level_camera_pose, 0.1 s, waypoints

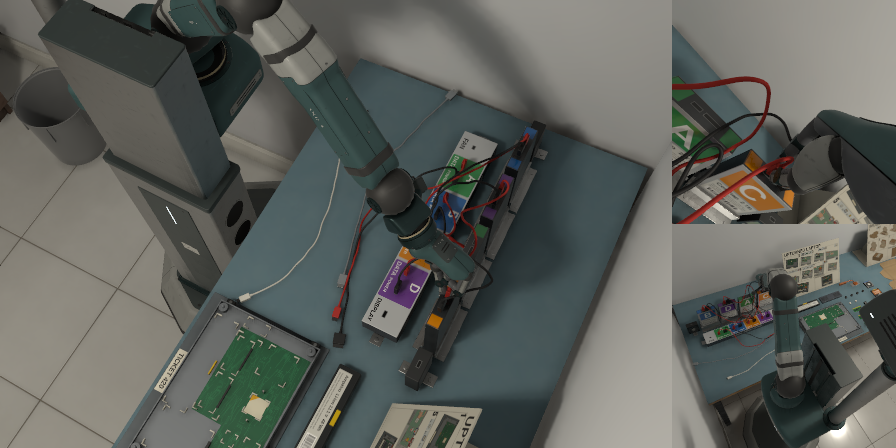R 104 1255 493, -3 98 -21, 85 -9 -53, 0, tips 12 39 124, 16 56 126, 7 45 63. Base. Camera 1431, -7 89 45, 100 7 0
R526814373497598479585491447000t500500500i500500500m500500500 B500500500

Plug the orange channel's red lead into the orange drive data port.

R526815373497598479584491447000t504512496i502488496 B501500500
